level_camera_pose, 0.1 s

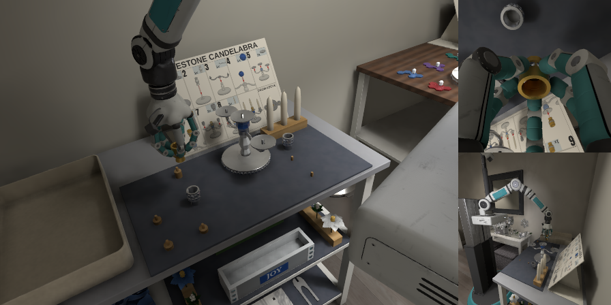R -178 438 641, -1 100 0, -43 -1 90, 30, tips 0 -23 146, 21 -7 146, 14 18 146, -14 19 146, -22 -7 146. Base. Camera 1437, -6 59 81, 99 10 0
R455610410499600500457499590030t500500500i500500500m500500500r500500500l500500500 B500500500

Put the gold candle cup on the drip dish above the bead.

R462604414500600500428500569015t500510495i487505493m490487492r509488493l515504492
